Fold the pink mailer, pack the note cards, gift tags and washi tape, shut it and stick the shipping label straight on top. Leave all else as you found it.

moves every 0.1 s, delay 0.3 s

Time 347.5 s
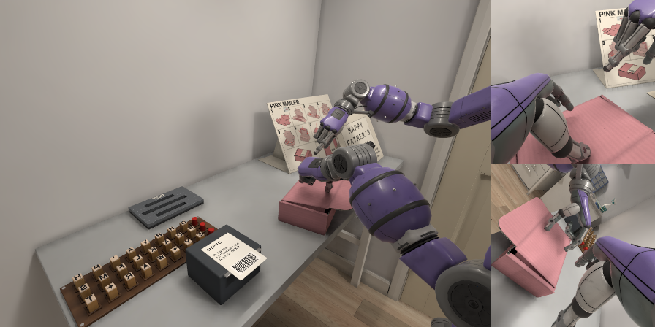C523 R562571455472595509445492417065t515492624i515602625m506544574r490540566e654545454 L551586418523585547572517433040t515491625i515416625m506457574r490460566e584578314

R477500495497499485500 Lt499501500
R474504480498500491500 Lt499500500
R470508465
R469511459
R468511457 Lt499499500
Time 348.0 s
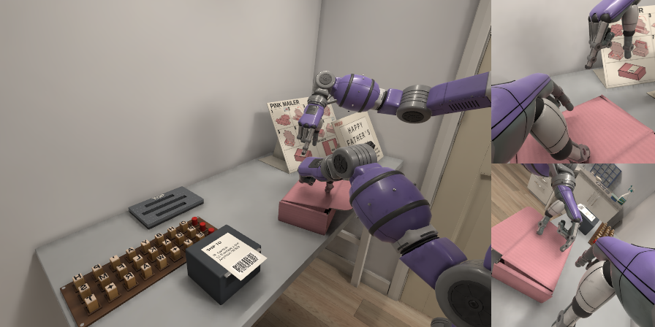C523 R550571452499600500447500415065t515492624i515602625m506544574r490540566e628533449 L551586418523585547572517433041t515492624i515416625m506457574r490460566e584578314

R467510457
R470513459 Lt500499500
R487527471
R504540484 Lt501499500
R508533495e509516499
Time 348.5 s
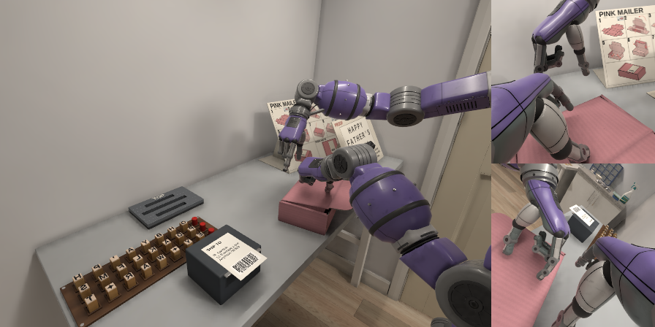C523 R533577429500600500446500416065t515492624i515602625m506544574r490540566e614533436 L551586418523585547572517433040t515492624i515416625m506457574r490460566e584578314

R505520498e505507501 Lt501500501
R502511499e502504500 Lt501500501
R502512499
R501507500 Lt501500500
R502506501 Lt501501500
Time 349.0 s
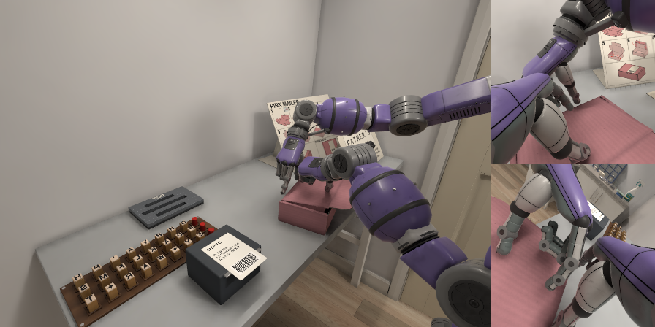C523 R534591425499600501446500416065t515492624i515602625m506544574r490540566e616540434 L551586418523585547572517433039t516490625i515416625m506457574r490460566e584577314

Ri500498501
Rt501508502i500492502m500500499r500500499
Rt501513503i500488503m500500497r500500497 L502501501
Rt500511503i500492502 L511502500500496500500
Rt500508502i500498501m500500497r500500497 L520502498500492500500t499502500e519507497
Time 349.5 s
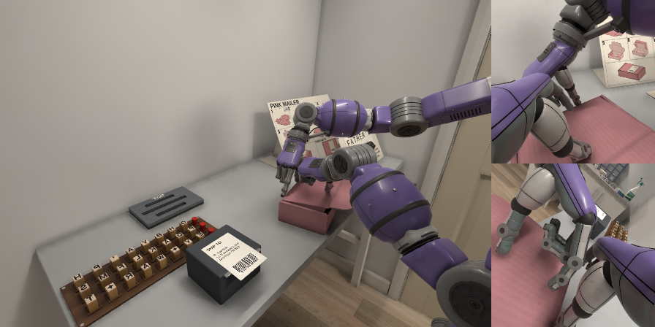C523 R534592424499600502446501416066t515490624i515600626m506544574r490540566e616540433 L551586418523585547572517433039t517490625i515416625m506457574r490460566e584577314

Rt500506502i500501500m500500497r500500497 L523502494e513504489
Rt500507502m500500497 L522502490500498500500t499503499e510502485
Ri501500500m500500497r500500497 L520504489t498503499
Rm500500497r500501498 L519507490501500501500
Rm500500497r500501498 L514509493504500506500t498502500
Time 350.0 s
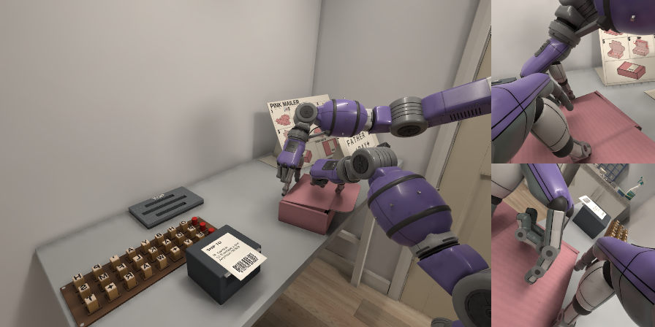C523 R534592425499600502446501416061t514493624i514594627m506544569r490540561e616540433 L561587415519585549577517439039t517490625i515416625m506457574r490460566e590579310

Rt502504501i501501500m500501498r500501499 L509510495508500511500t498502500
Rt502503501i501502500m500501500r500501500 L505510497510500513500
Rt502502500i501503499m500500502 L503511498510500514500
Rm500499503r500500502 L502512499510500515500
Rt502505501i501501500 L501512500510500515500t497504500
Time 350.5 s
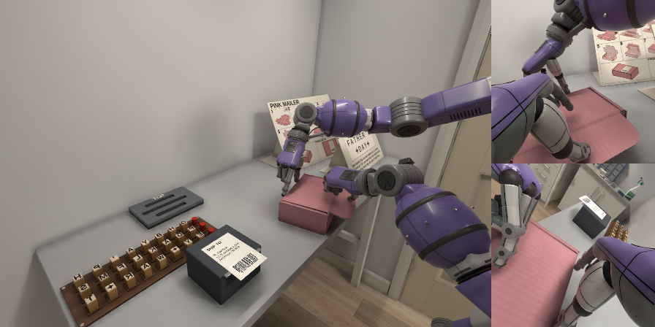C523 R534592425499600502446501416061t513493625i515595627m506544565r490541559e616540433 L567590411508581558574534442038t517489624i515416625m506457574r490460566e601580300

Rt502504501i500503499r500500501 L498513501510500514500
Rt502504501i500504499 L496513502510500513500
Rt502502501i500504499r500500501 L497510501506500509500
Ri501505499m500500501 Lt494502501
Ri501505499m500500502r500499502
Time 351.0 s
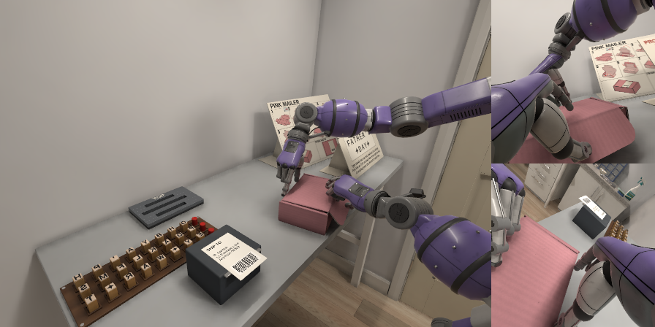C523 R534592425499600502446501416061t513493624i514594627m506543568r490542560e616540433 L567594411490568572562561451040t519491624i515416625m506457574r490460566e612580295

Rt502501501m500500503r500499502 Lt492502501
Rt503503501i501501500m500500502 L497505502500499500500t491505500i500497500
Rt503504501i501499500m500501500r500501500 L502500500496498496500t491511499i500492500
Ri501500500r500501499 L508494498490498492500t491519498i500487500
Rt502503501m500500499 L510486498487497493500t493519497i500488500e492501504
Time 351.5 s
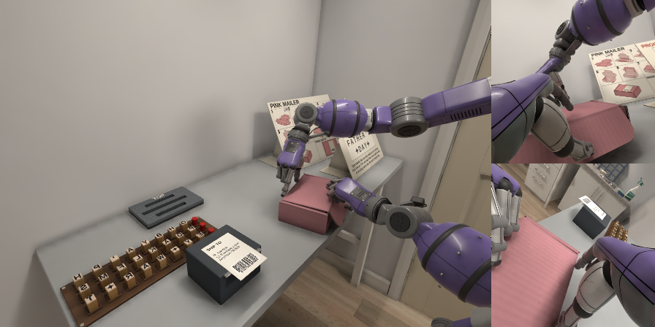C523 R534592425499600502446501416063t512492624i514598626m506543571r490540563e616540433 L567594411489567574561563452040t520491625i515415625m506457574r490460566e614580295

Rt502502501i501502500 L509481498485495494500t497514497e487503511
Rr500499501 L506479499484494495500t501503500e484504520
Rm500500501 L504480501484495495500t503495502e480504528
L499481504484495495500t503493502e474503536
Rt502505501i500498500 L494482506484495495500t502495501e470500543
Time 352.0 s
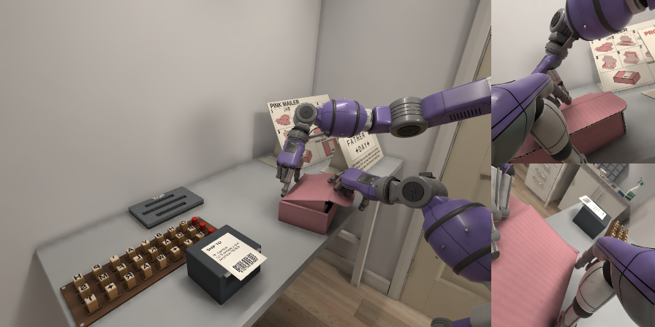C523 R534592425499600502446501416063t513493624i515598626m506544570r490541562e616541433 L571587409493584554571542444069t511513622i515400625m506457574r490460566e609581300

Rt502507502i500496501m500500498r500501498 L492483508483495495500e467496547
Rm500500497r500500497 L493484508483495495500e468491549
Rt502505501i500499500m500500497r500500497 L493483507483495495500e475488550
Rt502503501i501501500r500500499 L493484507485496496500
Rt502506501i501499500 L496490505491497497500
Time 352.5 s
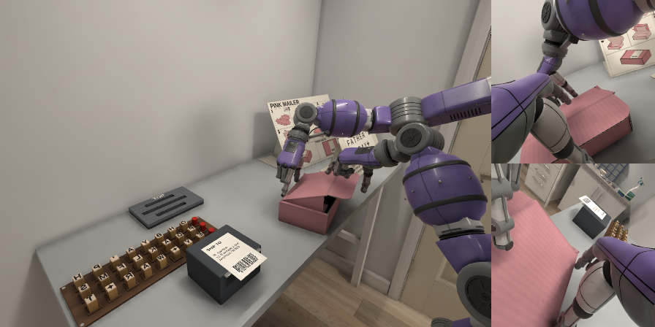C523 R534592425499600502446501416062t513493624i515596627m506544568r490541561e616540433 L569577412497597523580516443062t515506624i515401625m506457574r490460566e594580323

Rt502504501i501500500r500501500 L498496501496499499500
Rt502503501i500501500
Rt502502501i500502500m500500501r500500501
Ri500502500m500500502 L500501501
Rr500499502 Li501499500m500500504r500500501
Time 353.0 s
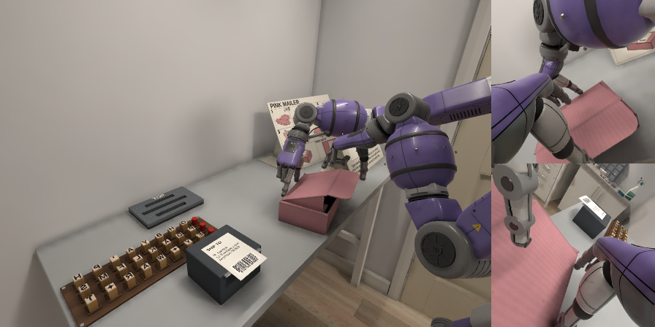C523 R534592425499600502446501416063t513493624i515597626m506544568r490542560e616540433 L568573412499599511582507444062t515506624i515401625m506457574r490460566e590576336

Rm500500502 Lt500502500i503497500m499495523r500502513
Rr500500502 Lt500505499i505495499m498472543r498488541
Lt501506499i505495499m498448544r497456553
Lm499448527r497439541
Lm500466509r499450516
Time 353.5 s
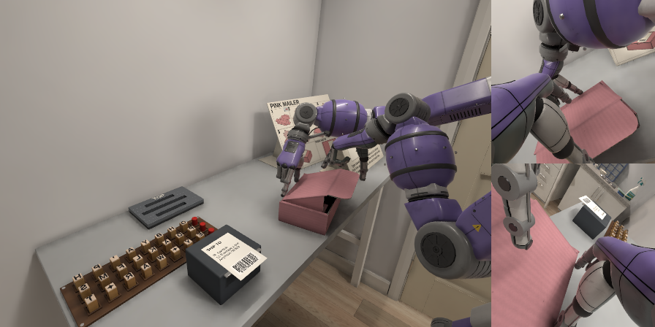C523 R534592425499600502446501416063t513492624i515598626m506544570r490541562e616540433 L568573413499599511582507444073t514509624i519398625m504444609r489458594e590576336

Lm500482501r501471500
Lr500487498
Ri500501500m500500501 L500501500m500495499r500493499
Rt502501501i500502500 L500506500
L500512500
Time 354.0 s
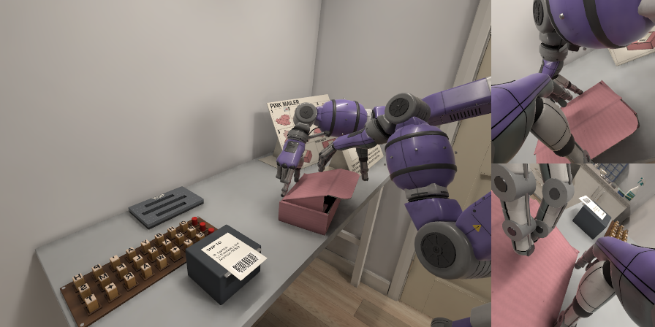C523 R534592425499600502446501416063t513492624i515598626m506544570r490541563e616540433 L568573413499599511582507444096t515512623i521394624m504395626r488396622e590576336

Rt502503501i501499500 L500515500
Rm500500499 L500516499501500501500
Rt503502501i501500500 L500515499
Ri500501500 L500515500
Rt503501501 L496511503e495500495
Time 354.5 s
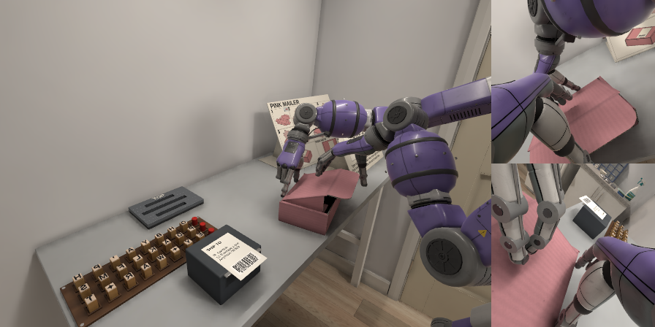C523 R534592425499600501446501416063t512493624i515598626m506544571r490541563e616541433 L568579413498599512582508444096t515512623i521394624m504394625r487393622e592578332

Ri500501500m500500501 L491508505e488498497
L490506505503500504500e485497491
Rm500500502r500499501 L490507505505500508500e483497484
Rt503503501i500498501m500500501 L488507505505500508500t499496501e484497487
Rt504504501i501497501m500500499r500500499 L487505506t499493502e485496495
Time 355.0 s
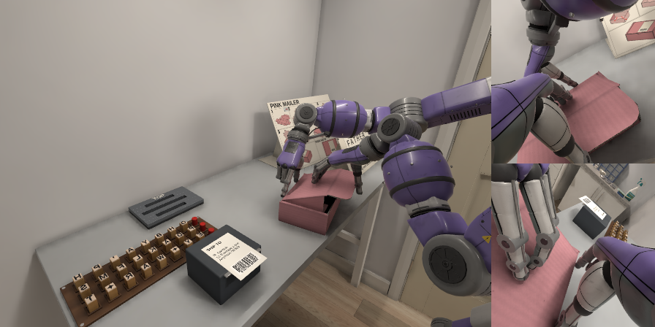C523 R534592425499600501446501416064t512493624i514600626m506544571r490541563e616541433 L565585414496599513582511444096t516516622i521394624m504394625r487393622e588578328

Rt505503501i502499500m500500498 L486504507t498491503e482493500
Rt505502501 L485504508499500499500t498490503e480491503
Rt505501501 L484505507498500497500t498489503e484492506
Rt505501501i501502500m500500501 L485505507497500495500t499489504e488493508
Rt505501501r500500501 L485505507496500493500t498490503e485490510
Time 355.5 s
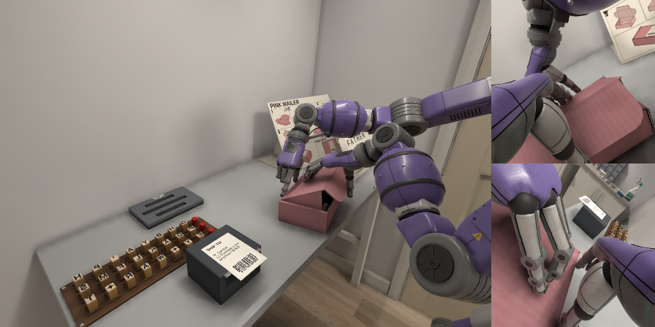C523 R534592425499600501446500416062t510493624i514598626m506544570r490541562e616541433 L559588418490598517581518444096t516517621i521394624m504393625r487393622e579575326

Rt504503501i501501500 L486504507497500494500e482488508
Rt504506502i501497501m500500499r500500499 L492500503501500502500m500501501e489494498
Rt504506502i501496501m500500497r500500497 L499495499506500510500
L503493497509500514500t499496501e510509484
Rm500500497r500501497 L504492497510500515500
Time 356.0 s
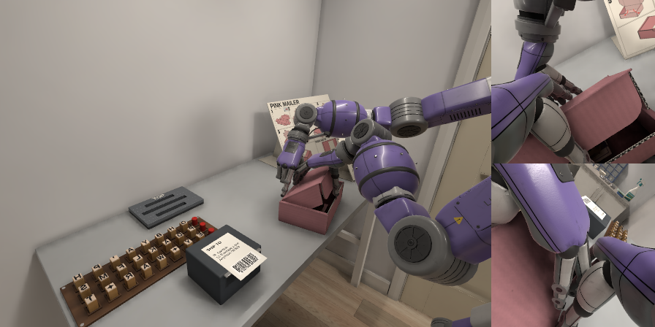C523 R534592425499600501446500416062t511494624i514598626m506544571r490541563e616540433 L553589421495599513582511444096t515510624i521394624m504394625r487393622e572570329

Rm500500497 L504491497510500516500
Rt504502501i501501500 L503493497509500515500t499498500
Rt504500500m500501500r500500501 L502496499506501509500
Rt504499500i501502499m500500502 Lm500499499
Rt504501500i501500500m500500503r500499502 Lt499499500
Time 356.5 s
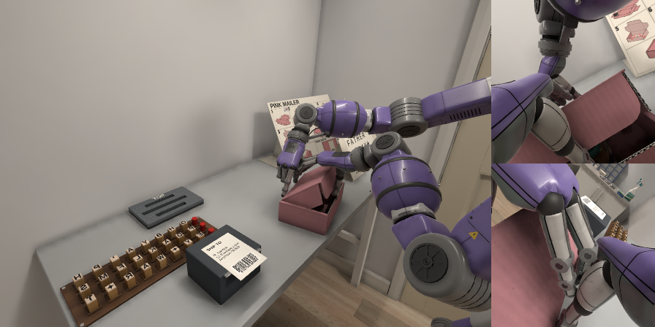C523 R534593425499600501446500416059t511496625i514596626m506544566r490542559e616541433 L554585420469590531575543450096t515508624i521394624m504395626r487393622e577574320

Lt499499500
Rt504500501i501502500
Ri500503499r500500501 Lt499499500m501498500
Rt503499500i500504499m500500501
Rm500500502r500500502
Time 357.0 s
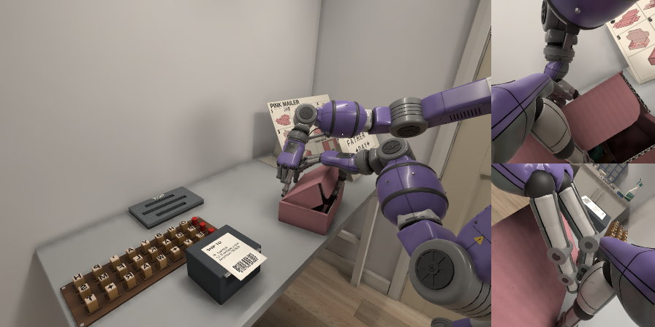C523 R534593425499600501446500416060t511495625i515596627m506544569r490541561e616541433 L554584420468589533574545450096t515509623i521394624m504394625r487393622e577575319

Rt504498500
Rm500500502r500500502
Ri501501500 Lt500498500
hold
Rt504501500i501499500
Rt504502501i501498501m500500499r500500499
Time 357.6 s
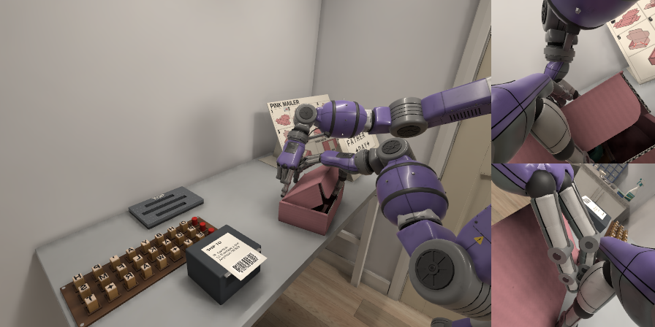C523 R534593425499600501446500416062t511495625i514599626m506544571r490541563e616541433 L554584420468589533574545450096t515509623i521395624m504394625r487393622e577575319

Rm500500498r500500498
Rt503501500i501500500 Lm500499499
Rt503500500
Rt503499500i500501500
Ri500501500m500500501r500500501
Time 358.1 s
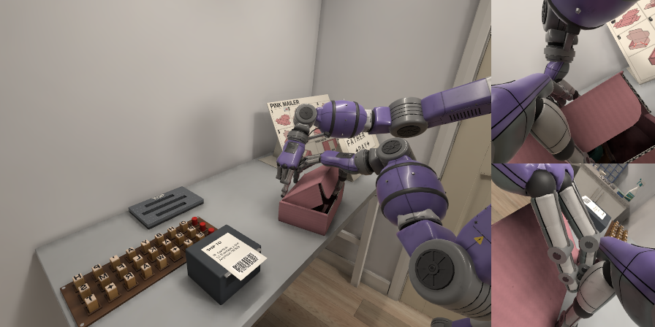C523 R534593425499600501446500416061t511495625i515598626m506544570r490541562e616541433 L554584420468589533574545450096t516509623i521395624m504394625r487393622e577575319

Ri500501500 Lm500498500
Rt504499500m500500502r500500502
Ri501501500 Lt499498501m500514501r500507501
Rt504498500 Li501510503m500518501r500518503
Rm500500501 Li502518504m499516501r498518503
Rr500500501 Li502518504m499512502r498518501
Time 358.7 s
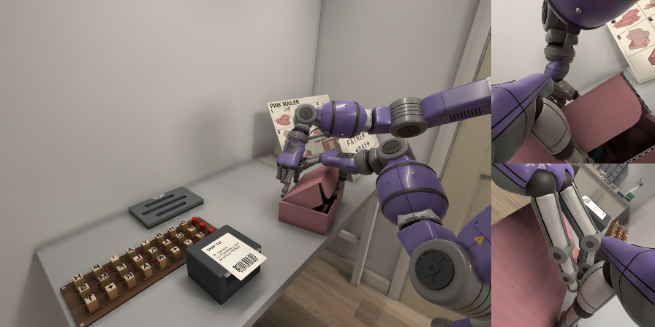C523 R534593425499600501446500416062t511495625i514599626m506544571r490541563e616541433 L554584420468589533574545450096t516509623i521395624m504396625r487395622e577575319

Rt504500500 Li500518502m499511502r499518500
Rt504502501i501498501m500500499r500500499 Li499518500m500512501r501517498
Rm500500498r500500498 Li499518500m501513500r501516498
Ri500499500m500500497 Li499515499m501513499r501515497
Rt503500500i500501500 Li499518497m501513498r501515497
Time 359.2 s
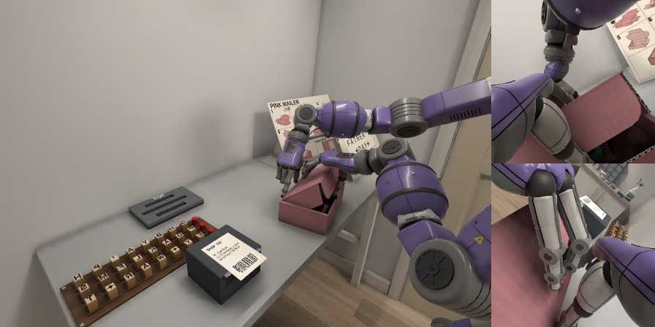C523 R534593425499600501446500416062t511495625i515599626m506544572r490541564e616541433 L554584420468589533574545450075t515510623i522421629m503420628r486425624e577575319

Rm500500499 Li499516497m500514497r502515496
Rt501496499i500504499m500500505r500499504 Lt499494502i499512498m500514497r502515495
Lt499493502i499507499m500513496r502514495
Lt499491502i500503499m501513495r502513496
Li500499500m501513495r502509498
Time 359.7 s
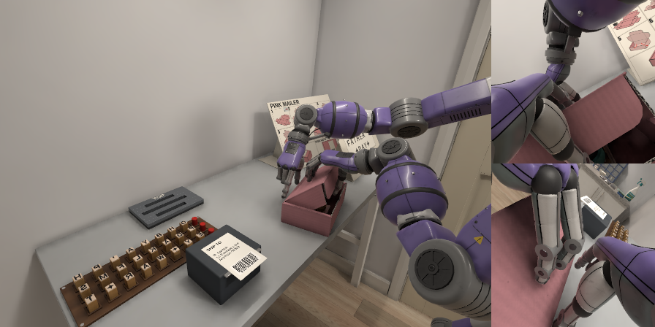C523 R535593425499600501446500416062t515495625i515599626m506544570r490540563e617541433 L554583420467588534573547450061t516513622i522436628m504437626r487439621e577574319

R500500500 Lt499494502i500499500m500498501r499494503
Lt499494501i499500500m500494503r497486504
Lt499499501i500501500m500490504r496485504
Lt498514495i501500500m500492503r498492502
L500501500t497519492i501501500m500496501r501502499
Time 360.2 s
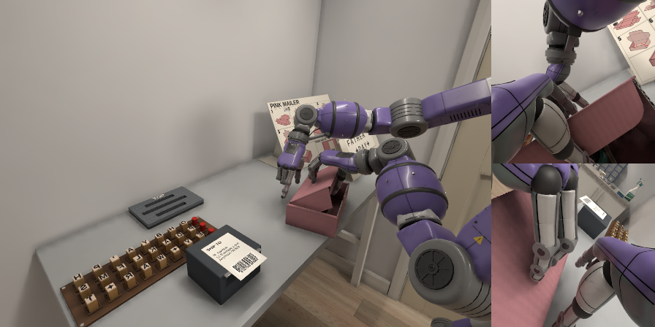C523 R535593425499600501446500416066t515492624i515601625m506544574r490540566e617541433 L554584420467588533573546450055t515509624i521438627m504440625r488441622e577574319

Lt497520489i500501500m500503499r502506498
Lm500506498
Lt498502498m500506498r501504499
Lt499497501i500499500
hold
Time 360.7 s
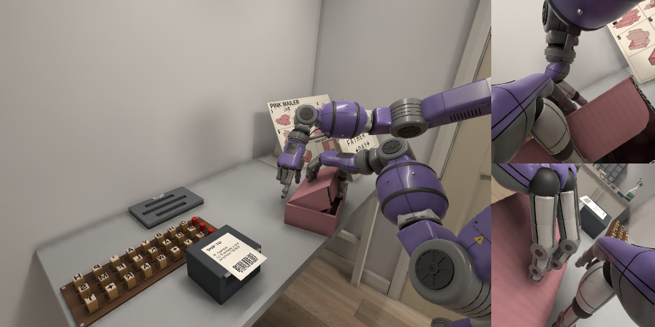C523 R535593425499600501446500416066t515492624i515601625m506544574r490540566e617541433 L554584420468589533574545450080t513532613i521437628m504437627r487438622e577575319

hold
Lm500504498
Lm500506497
Lm500508496
Lm501510495
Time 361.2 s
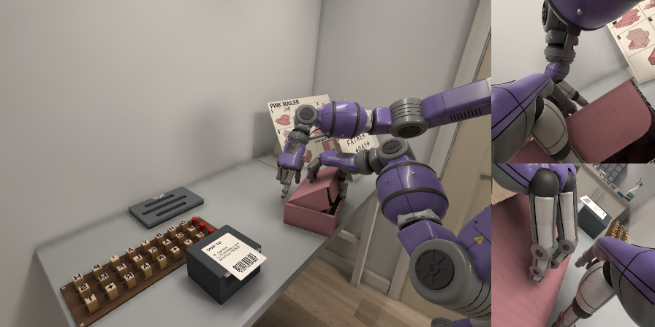C523 R535593425499600501446500416066t515492624i515601625m506544574r490540566e617541433 L554584420468589533574545450080t512532612i521436628m504438626r488440621e577575319

Lm501511495
Lm501512495
hold
hold
R502502497500497500500
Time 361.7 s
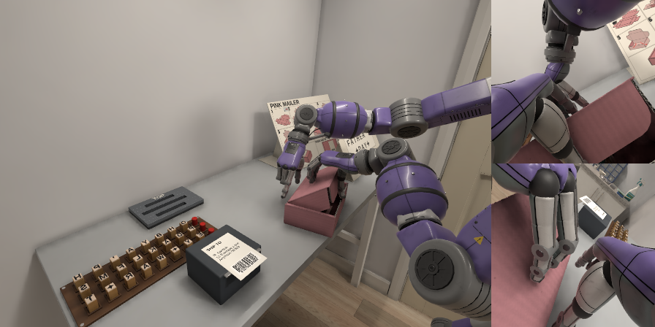C523 R535593425499600501446500416066t515492624i515601625m506544574r490540566e617541433 L554584420467589533574546450078t513531612i521436628m504441625r488440621e577574319

R504503494500495500500
R505503493500495500500
R505503493500496500500
R503502496500497500500 L501503501499500498500
R501501499 L501504502498500497500m500498501
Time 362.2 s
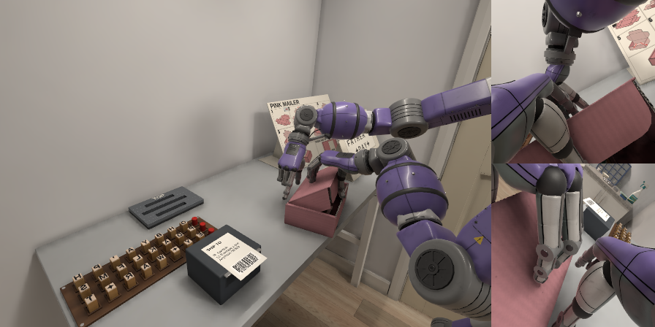C523 R536594423499600501451500413066t515492624i515601625m506544574r490540566e617542433 L554584420467589533573546450078t513531613i521436628m504442624r488440621e577574319

L500506501498500496500m499497502
L500507501498500495500m499496503
L499507501497500495500
L499507501497500495500m500503500r499500500
Ri501501500 L499508501497500494500m501508498
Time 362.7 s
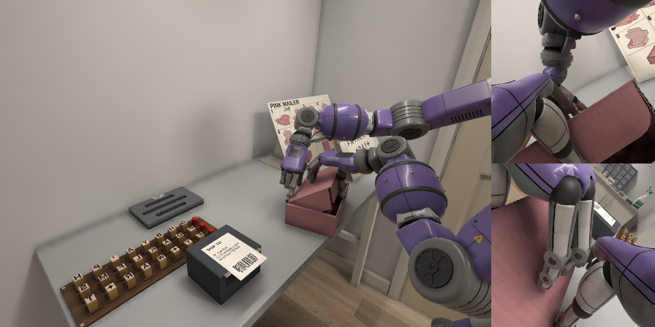C523 R537595421499600501453500412066t514492624i514601625m506544574r490540566e617542433 L555585420471590531575542449080t512531612i521436628m504438626r488440621e577574320

Rt502500500 L500509500497500494500r499502501
Ri502501500 L500510500
Lr501502500
Rt502501500 Lr502504498
Lr502505497
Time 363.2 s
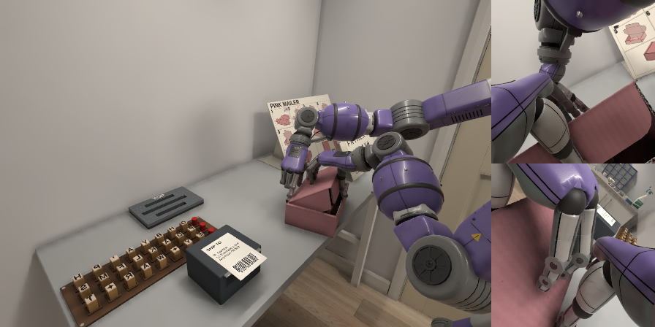C523 R537595421499600501453500412066t514492624i514601625m506544574r490540566e617542433 L555585420476593529577536448083t513532612i521434628m503435627r487438622e576574322

L500509501r502506496
L500505500r501507496
L501501500499500498500r500507497
L503499498501499501500
L505498495503498505500r498500502
L506497494504498507500m500506498r498499503
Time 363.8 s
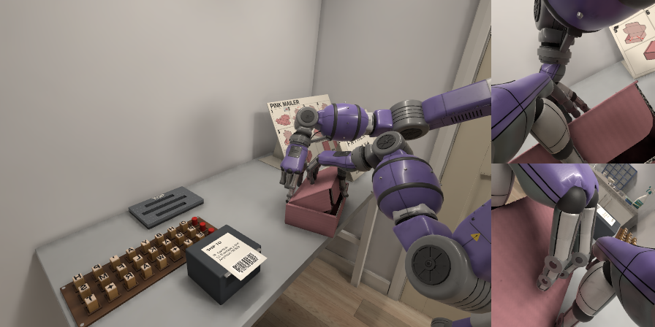C523 R537595421499600500453500412065t515492624i516602625m506544574r490540566e617543433 L555585420475592529577537448082t513532612i521435628m504436628r488441620e576574322

Rt499500500i499500500 L505497494504498508500r497497503e504502491
L505497494504498508500r499498501e503502491
L504497494504498508500m501503499r501499499e505502492
L503498496503498505500t498498501r502500499e504502495
hold
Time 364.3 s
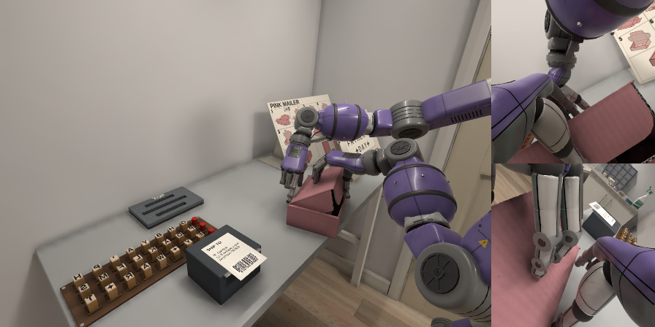C523 R537595421499600501453500412065t515492624i515602625m506544574r490540566e617543433 L557583417463586534573550453077t513530613i521436628m504441626r486440623e579576317

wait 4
L499501500
hold
hold
hold
Lt496497502i500503498m500503499
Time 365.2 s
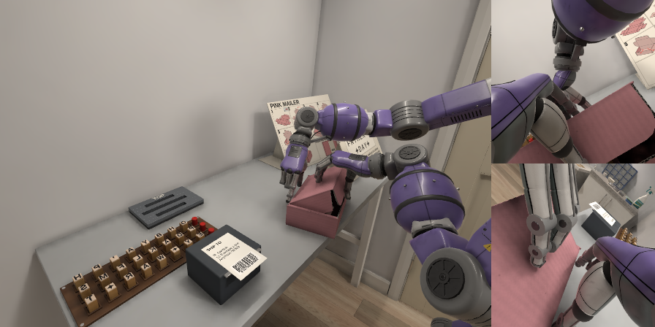C523 R537595421499600501453500412065t515492624i515602625m506544574r490540566e617543433 L558582416459584536572554456076t512530614i521436628m505441626r488440622e580576316

Lt496495504m500504499
Lt497496503i500504498m500505498
Lm500506498
Lt499502499m500507498
hold
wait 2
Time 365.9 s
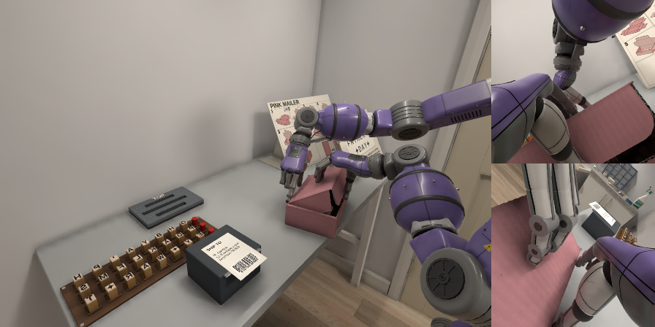C523 R537595421499600501453500412065t515492624i515602625m506544574r490540566e617543433 L557582416458584536572554456070t510526617i521440625m504442627r488440622e580576316

hold
Lt501488505
Lt501487506
hold
Lt500492503m500507497
hold
Lt499496501
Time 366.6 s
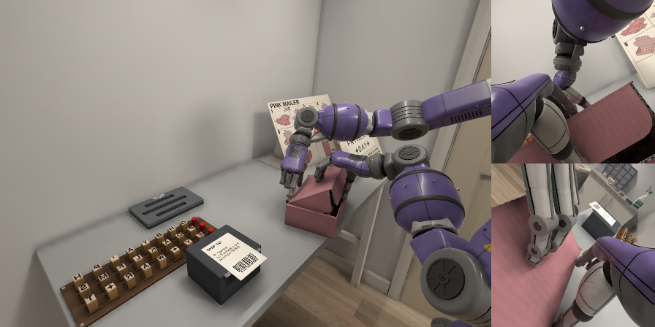C523 R537595421499600501453500412065t515492624i515602625m506544574r490540566e617543433 L558582416458583536571555456063t511519620i521440625m504442627r488440622e580576316

Lt499497501m500507498
hold
hold
hold
hold
L499502501498501498500
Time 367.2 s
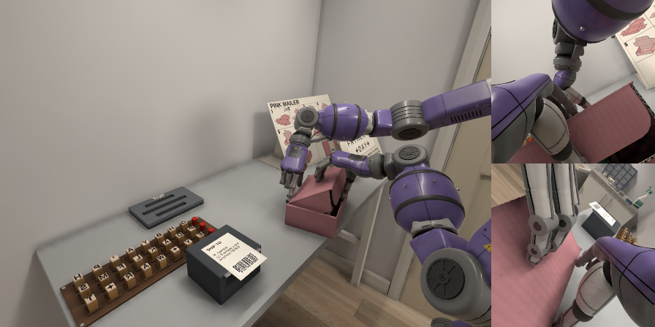C523 R537595421499600501453500412065t515492624i515602625m506544574r490540566e617543433 L558582416458583536571555456063t511519620i521440625m504442627r488440622e580576316

L498504502497501495500
L498505502497501494500
L498507502497501494500
L499506502497500494500t500495502
L499506501496500494500t500492503m500501500
L500506500496500494500t500491503
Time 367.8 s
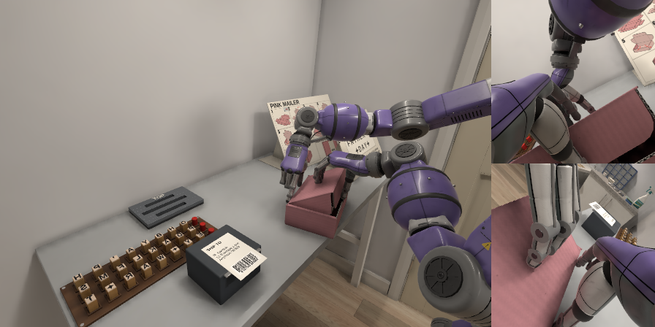C523 R537595421499600501453500412065t515492624i515602625m506544574r490540566e617543433 L557583416464587533574549453061t511519620i521440625m504446626r488440622e579576317

L501504500497500494500m500500501
L500503500
Lt500496501m500501500
hold
Ri500499500
